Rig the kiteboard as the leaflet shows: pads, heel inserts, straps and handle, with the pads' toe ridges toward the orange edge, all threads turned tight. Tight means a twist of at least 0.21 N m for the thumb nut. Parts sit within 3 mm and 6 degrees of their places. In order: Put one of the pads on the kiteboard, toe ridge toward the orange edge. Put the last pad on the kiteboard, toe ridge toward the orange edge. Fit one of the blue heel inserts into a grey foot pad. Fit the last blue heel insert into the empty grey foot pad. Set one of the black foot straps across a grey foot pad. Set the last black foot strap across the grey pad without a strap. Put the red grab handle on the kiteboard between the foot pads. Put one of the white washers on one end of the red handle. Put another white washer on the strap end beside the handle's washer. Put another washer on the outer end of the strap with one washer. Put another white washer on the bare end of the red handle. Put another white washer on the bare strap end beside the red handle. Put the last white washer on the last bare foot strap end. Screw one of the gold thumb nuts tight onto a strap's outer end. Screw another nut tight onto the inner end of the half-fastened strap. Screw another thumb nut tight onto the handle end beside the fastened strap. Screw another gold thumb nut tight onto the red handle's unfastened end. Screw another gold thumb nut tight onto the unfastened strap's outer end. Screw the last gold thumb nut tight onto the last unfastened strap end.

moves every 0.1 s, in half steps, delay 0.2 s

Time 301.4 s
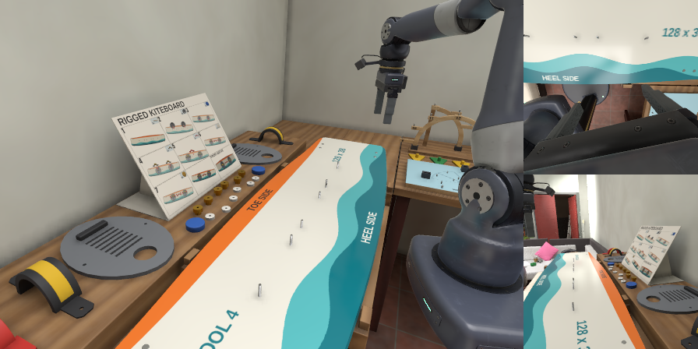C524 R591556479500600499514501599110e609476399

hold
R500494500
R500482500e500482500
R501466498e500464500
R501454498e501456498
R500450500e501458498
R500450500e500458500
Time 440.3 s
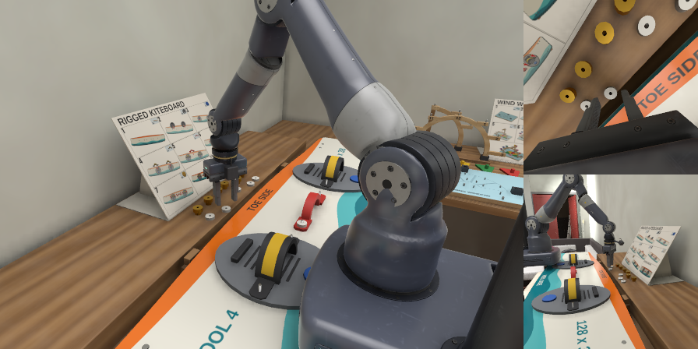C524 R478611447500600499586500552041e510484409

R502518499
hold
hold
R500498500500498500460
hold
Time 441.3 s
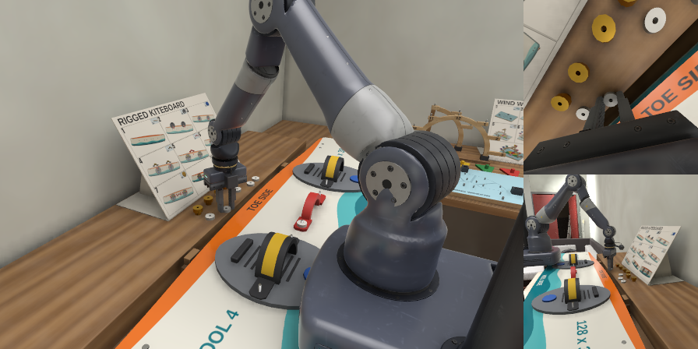C524 R478617447500600499585500552024e508488411

R516466486500502500500
R536460466500506500500
R555462446500510500500
R569466431500512500500
R577472425500514500500
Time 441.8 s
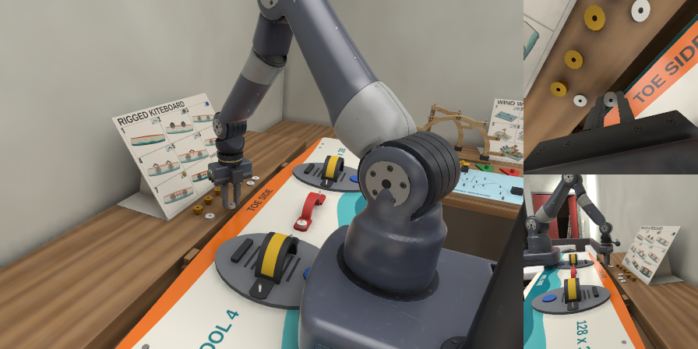C524 R483610442500600499587500549024e511482408

R580478422500514500500
R582480422498514499500
R579484425499514498500
R574488428501512498500
R564492438500510500500
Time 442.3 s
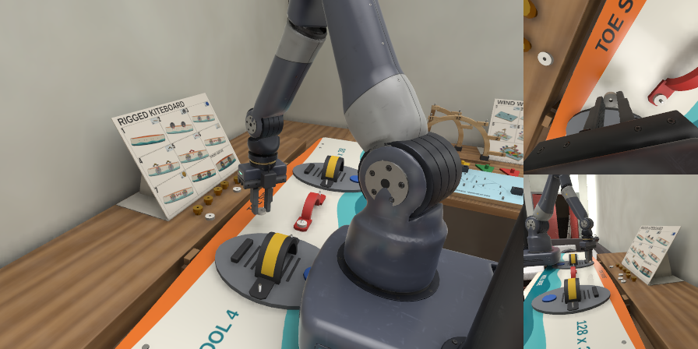C524 R504604422500600499593500538024e523469396

R550496451498508499500
R537500462
R525502475500502500500
R514504487
R508504494
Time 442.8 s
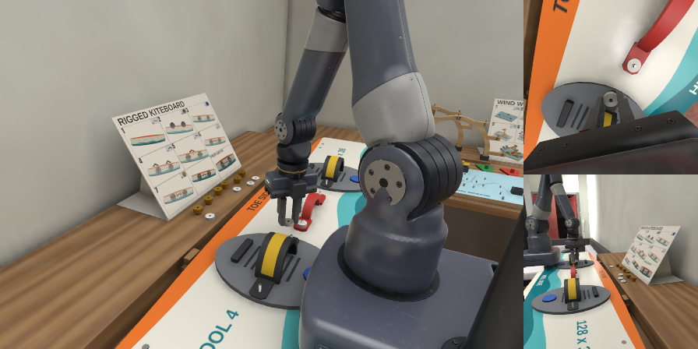C524 R519602408500600499595500531024e531463389

hold
hold
R500500500
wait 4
R499500502
hold
hold
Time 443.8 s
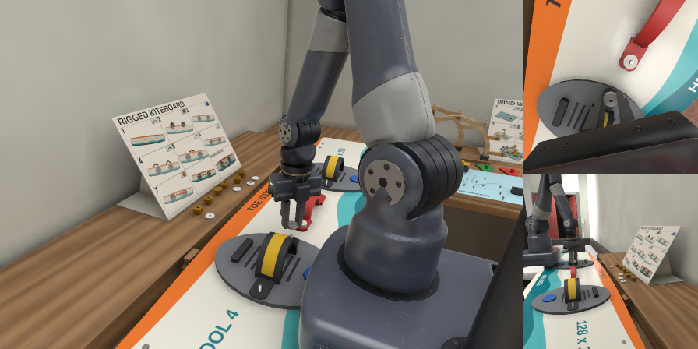C524 R520603407500600499595500531024e532463390

hold
R501500498
R500502494
R501504490
R501504488
R501504490
R501506490
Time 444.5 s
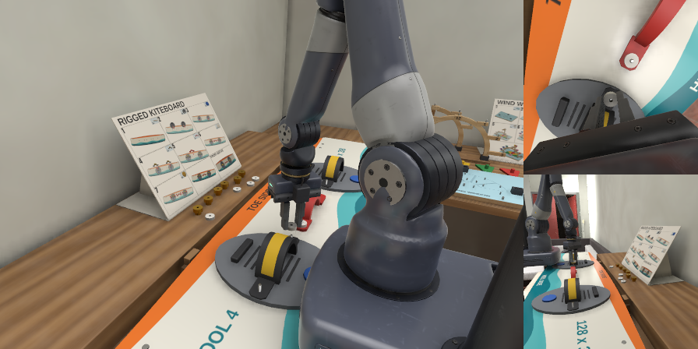C524 R520604406500600500595500531024e531463390

R500508492
R501508496
R501510498
R500510500
R500510500
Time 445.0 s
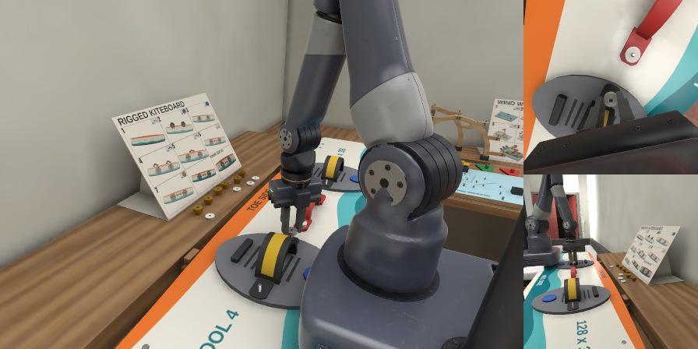C524 R520606404500600499595500531024e529464391

R500510500
R500510500
R500512500
R502512501
R502510501
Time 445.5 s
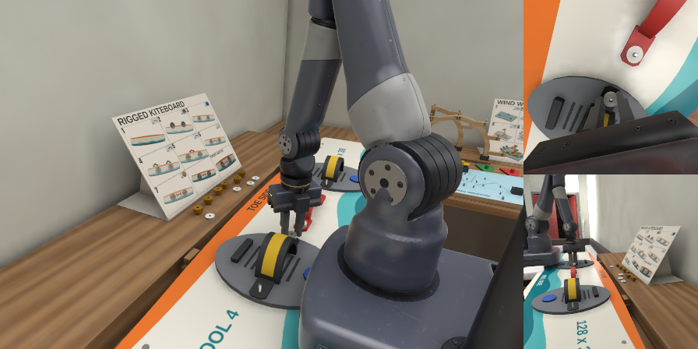C524 R520608404500600499595500531024e527466394

R500506500
hold
R500502500
hold
hold
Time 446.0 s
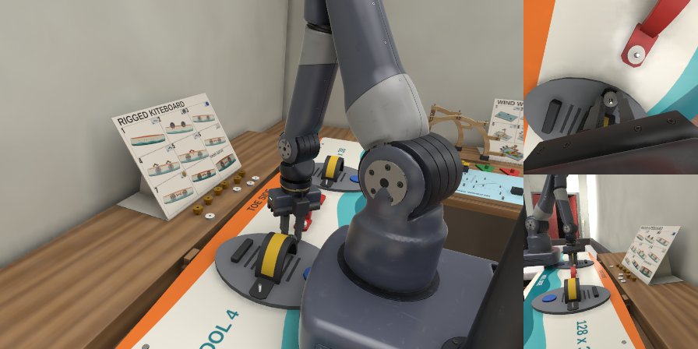C524 R520611404500600499595500531024e525468396

R500500500
hold
hold
hold
R500500500500500500510
R500500500500500500509
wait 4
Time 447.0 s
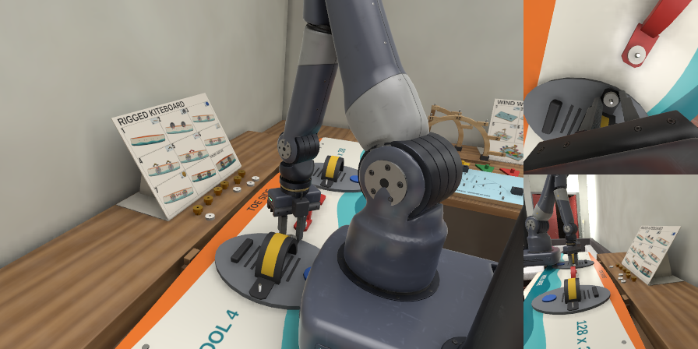C524 R520611404500600499595500531033e525468396

R497480503500498500500
R487462509500494500500
R461458523500488500500
R436466541500482500508
R413480556500476500500
R403492564500472500500
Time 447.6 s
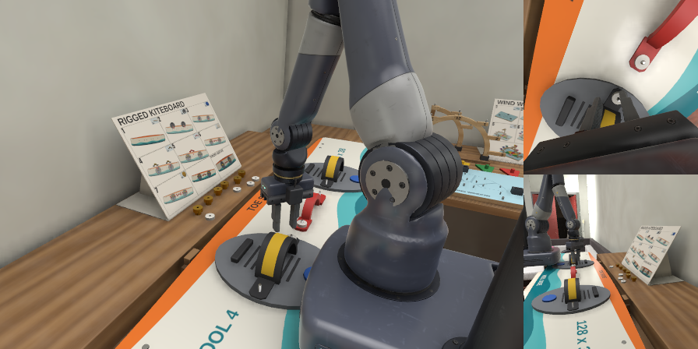C524 R512603409500600500592500539038e528464389

R399502565500470500500
R401510563500470500500
R405514562500470500500
R410516559499472502500
R421516552499478502500
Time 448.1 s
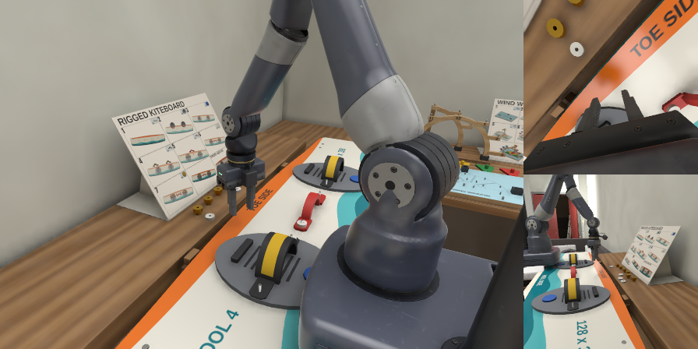C524 R487603424501600499580500560041e517470394

R436516541502484501500
R453514529502490501500
R470512519499494502500
R485508511
R495506505
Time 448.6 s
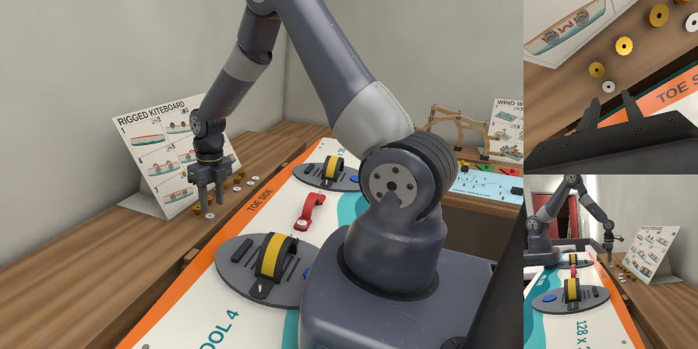C524 R468608436501600499568500573041e505482401

R499502502502500501500
hold
R502498499
hold
hold
hold
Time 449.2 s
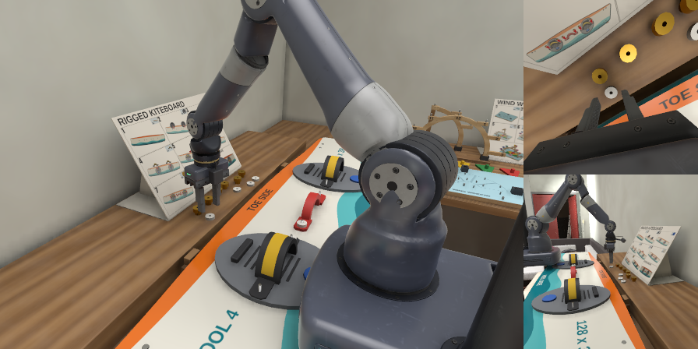C524 R467609436501600500568500573041e504483402

hold
R502498499
hold
R502498499
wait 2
R502510501
R502522501
R500528500
R500526500
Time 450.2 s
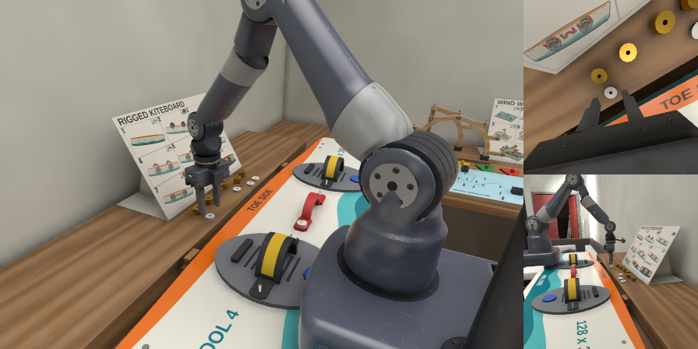C524 R468611436501600500568500573041e504483402

R502522501
R502518501
hold
hold
R502498499500500500460
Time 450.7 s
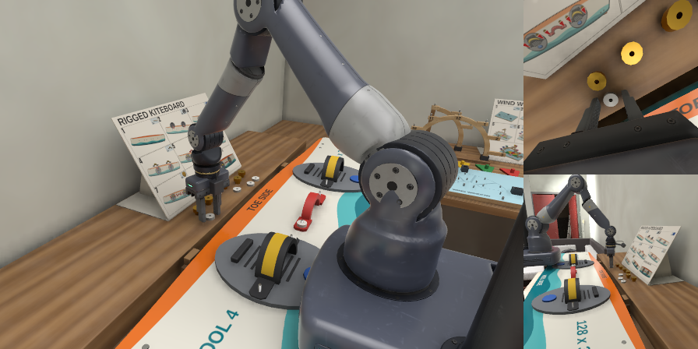C524 R467617437501600500568500573041e501488405

hold
hold
hold
hold
hold
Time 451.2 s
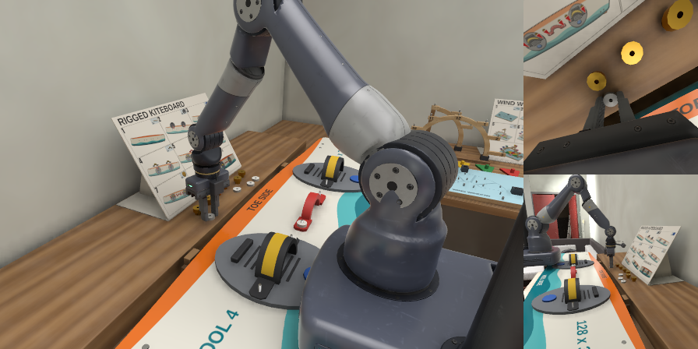C524 R468617437501600500568500573024e501488405

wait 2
R505482489500496500500
R511464474500492500500
R523454444500480500500
R534458418500468500500
R540464401500460500500
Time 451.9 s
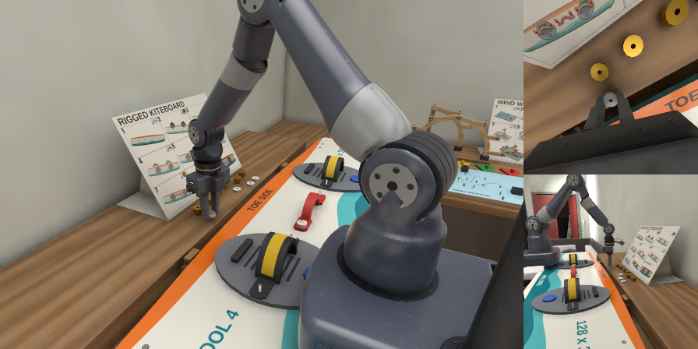C524 R469612433501600500565500576024e503484402

R543468389500454500500
R544474387498452499500
R547476384498448499500
R546480388498448499500
R546482386498448499500
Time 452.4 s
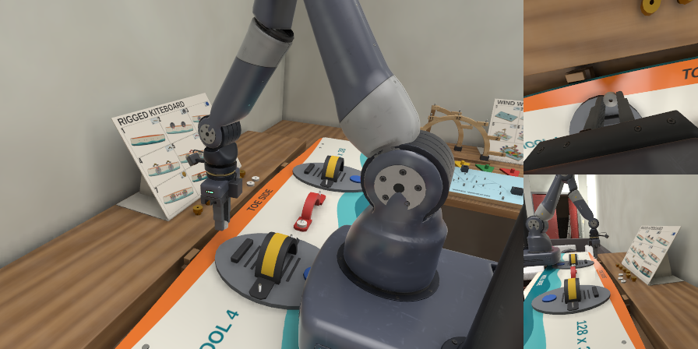C524 R482603402501600500524500597024e512468382

R543486391500452500500
R542490393500456500500
R540498403498462499500
R531506419498470499500
R521512443498482499500
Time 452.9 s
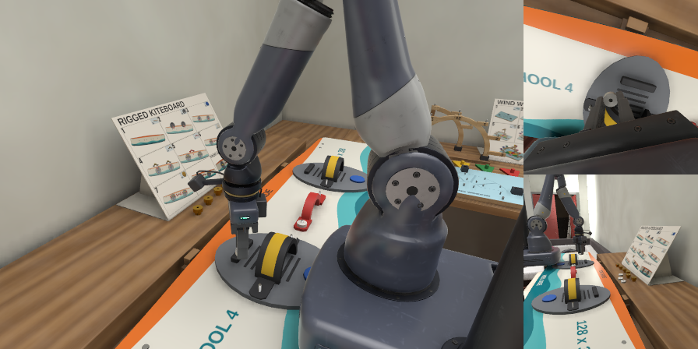C524 R493600375501600501484499599024e519461368

R513516466498490499500
R506516483
R503510495
R500504500
hold
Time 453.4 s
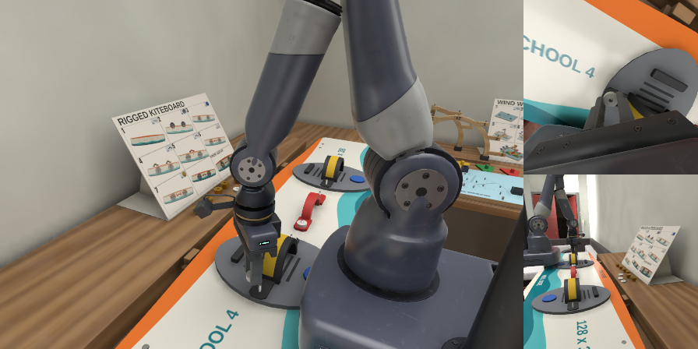C524 R498603364501600500471500596024e516462361

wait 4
R501500502
hold
hold
hold
R502500501
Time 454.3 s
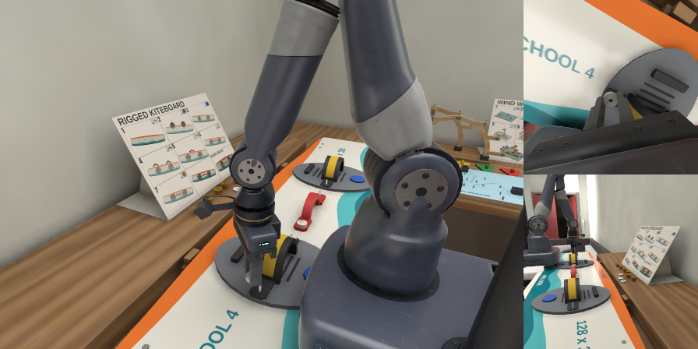C524 R498603364501600500471500596024e515462362

R506502502
R510502501
R512502501
R512504501
R510506501
R508508500
R506508500
